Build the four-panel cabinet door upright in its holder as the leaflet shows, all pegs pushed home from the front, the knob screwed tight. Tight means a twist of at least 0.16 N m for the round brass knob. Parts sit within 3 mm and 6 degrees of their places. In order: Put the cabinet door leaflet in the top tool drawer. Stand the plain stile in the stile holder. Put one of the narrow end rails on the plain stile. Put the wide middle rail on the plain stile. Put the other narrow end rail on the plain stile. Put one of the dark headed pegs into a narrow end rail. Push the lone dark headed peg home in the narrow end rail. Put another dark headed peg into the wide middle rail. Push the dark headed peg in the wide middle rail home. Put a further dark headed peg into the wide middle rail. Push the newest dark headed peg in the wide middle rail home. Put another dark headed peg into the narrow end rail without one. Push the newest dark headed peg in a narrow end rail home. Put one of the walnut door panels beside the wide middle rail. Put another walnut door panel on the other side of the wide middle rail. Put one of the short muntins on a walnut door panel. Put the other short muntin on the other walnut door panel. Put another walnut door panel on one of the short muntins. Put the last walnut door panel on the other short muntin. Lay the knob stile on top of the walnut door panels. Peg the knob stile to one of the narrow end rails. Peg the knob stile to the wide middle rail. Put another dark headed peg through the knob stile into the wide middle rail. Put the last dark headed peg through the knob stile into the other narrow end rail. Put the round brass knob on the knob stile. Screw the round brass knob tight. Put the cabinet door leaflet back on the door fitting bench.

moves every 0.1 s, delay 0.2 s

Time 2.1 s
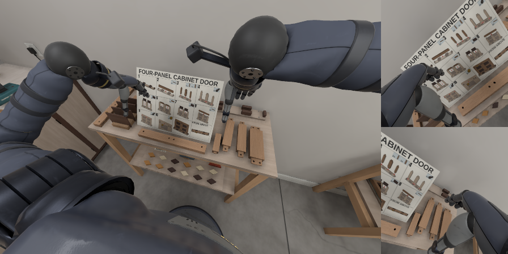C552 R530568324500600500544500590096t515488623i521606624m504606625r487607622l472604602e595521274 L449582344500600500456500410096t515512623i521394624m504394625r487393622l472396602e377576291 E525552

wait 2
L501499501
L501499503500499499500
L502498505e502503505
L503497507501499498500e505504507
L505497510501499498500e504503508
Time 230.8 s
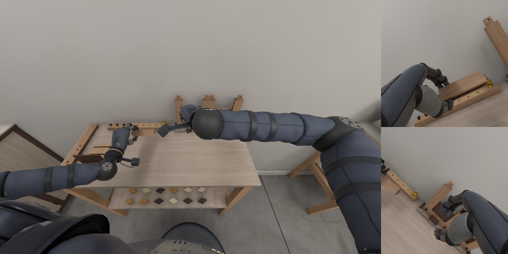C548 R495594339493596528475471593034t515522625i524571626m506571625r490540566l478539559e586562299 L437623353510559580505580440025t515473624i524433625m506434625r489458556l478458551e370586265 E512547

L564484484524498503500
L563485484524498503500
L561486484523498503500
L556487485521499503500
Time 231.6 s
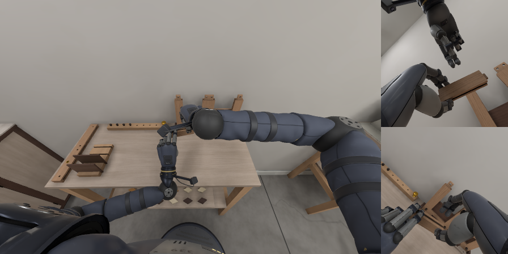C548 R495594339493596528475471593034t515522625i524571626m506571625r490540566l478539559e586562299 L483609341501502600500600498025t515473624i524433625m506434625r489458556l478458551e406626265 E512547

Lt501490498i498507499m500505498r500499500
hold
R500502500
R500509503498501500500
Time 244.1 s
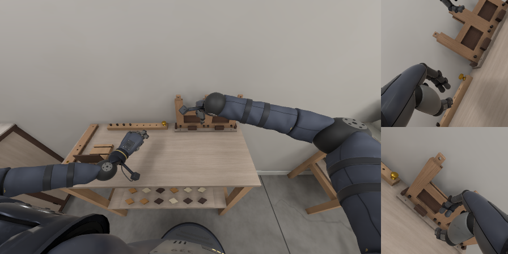C548 R517609359501599512476488596031t515524624i524570625m506570625r490540563l479539559e599562292 L433632351498575566447556436017t515469624i523437625m506437625r490460566l478461559e365557269 E512547

R541505455494479499500 L439489491482490502500
R539505457495479500500 L440488487483488500500
R537505459495480500500 L442487484483487498500
R530504467496484499500 L446489478484483495500
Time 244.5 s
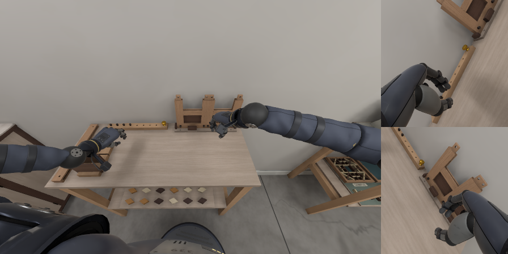C548 R532611342500600506450495586031t515524624i524570625m506570625r490540565l478539559e615560279 L409629348489588546452536420017t515469624i523437625m506437625r490460566l478461559e367535268 E512547

R521503477497489499500 L451492474485480492500
R511502489498494500500 L464498475488481489500
R503501497 L478503479492483489500
L489506484496486491500
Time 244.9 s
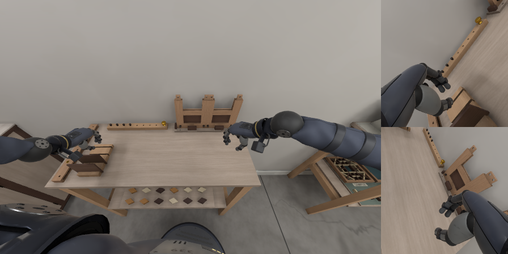C548 R545612327500600501431499572031t515524624i524570625m506570625r490540566l479539559e626559263 L385624338488597520477517404017t515469624i523437625m506437625r490460566l478461559e371518260 E512547

L496507489498490494500
L500504494499495497500
R501500500
hold
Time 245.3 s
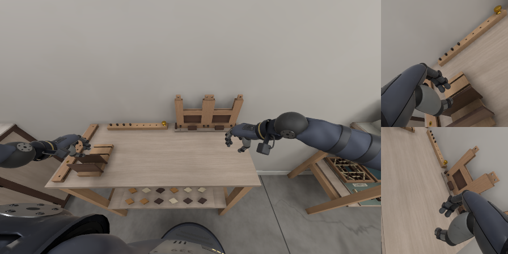C548 R546613326500600501430500571031t515524624i524570625m506570625r490540566l479539559e627559261 L380626330499599511500511401017t515469624i523437625m506437625r490460566l478461559e371517254 E512547

hold
L500501500500500500500
Le498503497
L500500500e496507492
Le496509489
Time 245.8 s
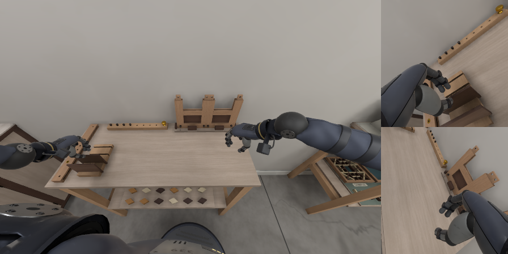C548 R546613326500600500430500571031t515524624i524570625m506570625r490540566l479539559e627559261 L380627330500599511501511401017t515469624i523437625m506437625r490460566l478461559e371517255 E512547

Le496509489
Le496509489
Le496509490
Le496509491
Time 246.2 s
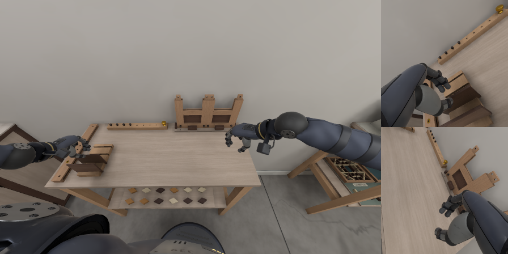C548 R546612326500600500430500571031t515524624i524570625m506570625r490540566l479539559e627559261 L380626330500599511501511401017t515469624i523437625m506437625r490460566l478461559e369520250 E512547

Le497509491
Le497509491
Le497509491
Le497510490
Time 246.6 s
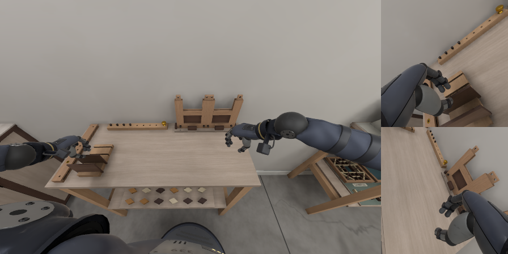C548 R546613326500600501430500571031t515524624i524570625m506570625r490540566l479539559e627559261 L380627330500599511501511401017t515469624i523437625m506437625r490460566l478461559e367524246 E512547

Le497512489
Le497513489
Le497514488
Le497517487
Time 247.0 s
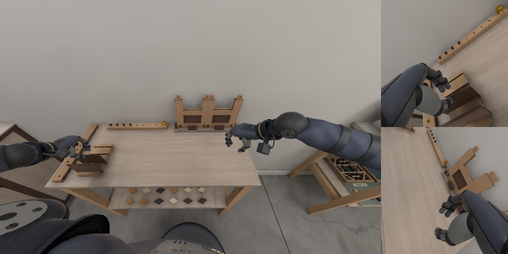C548 R546613326500600500430500571031t515524624i524570625m506570625r490540566l479539559e627559261 L380627330500599511501511401017t515469624i523437625m506437625r490460566l478461559e366529242 E512547

Le497519485
Le498520487
hold
hold
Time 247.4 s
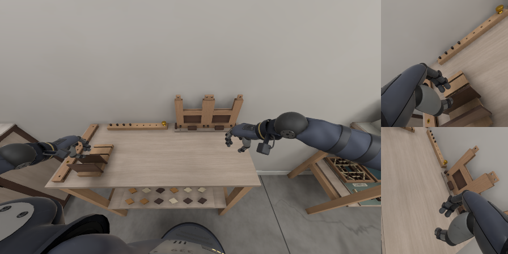C548 R546613326500600501430500571031t515524624i524570625m506570625r490540566l479539559e627559261 L380627330500599511501511401017t515469624i523437625m506437625r490460566l478461559e364539235 E512547

hold
hold
L500509502497500500500
L499519503494499499500
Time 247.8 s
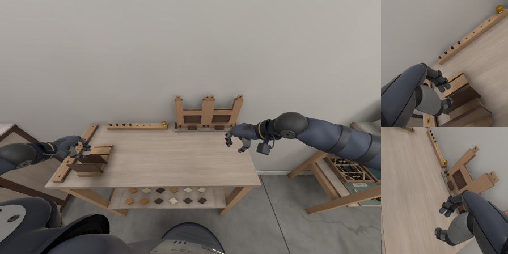C548 R546613326500600500430500571031t515524624i524570625m506570625r490540566l479539559e627559261 L380627330500599511501511401017t515469624i523437625m506437625r490460566l478461559e364539234 E512547

L499523503
L500520502499500500500
L500511500
L500503498
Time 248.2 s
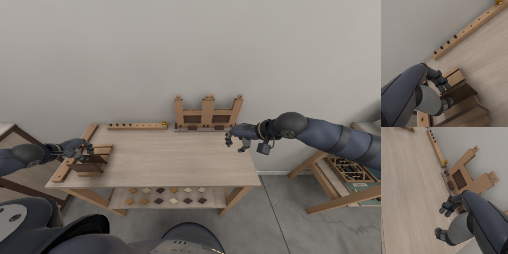C548 R546613326500600500430500571031t515524624i524570625m506570625r490540566l479539559e627559261 L379635330501600505502505400017t515469624i523437625m506437625r490460566l478461559e363541239 E512547

L500500499
hold
Lt500496500i500504500m500504500
Lt500495500
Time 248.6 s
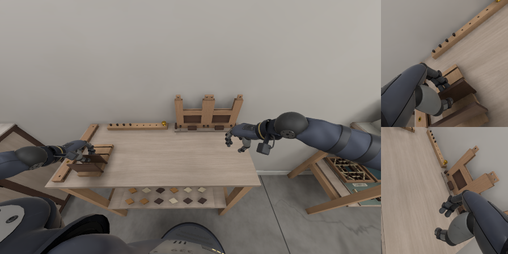C548 R546613326500600501430500571031t515524624i524570625m506570625r490540566l479539559e627559262 L379636331500600506502506400017t515469624i523437625m506437625r490460566l478461559e363543241 E512547

Lt500495500i500505500m500505500
Lt500496500i500505500m500505500
Lt500496500i500505500m500505500
Lt500496500i500505500m500505500
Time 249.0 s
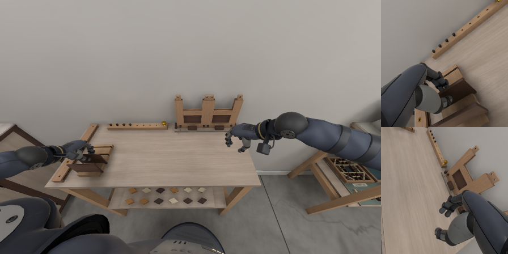C548 R546613326500600501430500571031t515524624i524570625m506570625r490540566l479539559e627559261 L379636331500600506501505400008t515465624i523442625m506441625r490460566l478461559e363543241 E512547

Lt500501500i500502500m500505500
Lt500496498i500502499m500501499
Lt501491497i499503498m500502498r500500497l501499498
Li499502499m500501498
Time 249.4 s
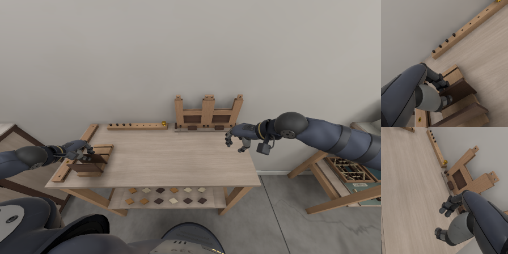C548 R546613326500600501430500571031t515524624i524570625m506570625r490540566l479539559e627559261 L379636331500600506501506400004t515465625i524446626m506446626r490460566l478461559e363543241 E512547

L501498500i499503499m500503499r500500497l501499497
L501491500r500500497
L503482501i499505498m499504498l500500498e502493495
L516477505r500500497l500500498e501498495
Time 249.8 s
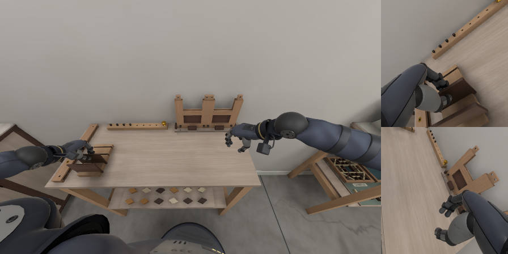C548 R546613326500600500430500571031t515524624i524570625m506570625r490540566l479539559e627559261 L380635331500600506501506400002t515462624i523445626m507445626r490460562l479460556e363542240 E512547

L531475510501500500500
L544476515502500500500i500503499r500499497l500499498
L552478518503500500500
L556478520503500500500
